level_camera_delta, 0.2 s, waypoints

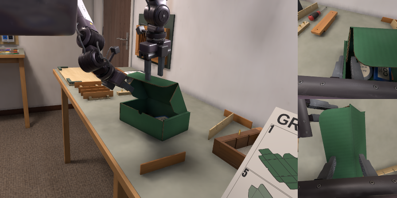R 32 184 855, 4 99 16, 71 -14 69, 53. L -63 262 924, 58 58 57, 69 2 -72, 15. Base. Camera 394, 2 31 95, 100 -7 0

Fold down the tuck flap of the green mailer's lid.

R500500500500502500500 L490490494499510514500 B500500500
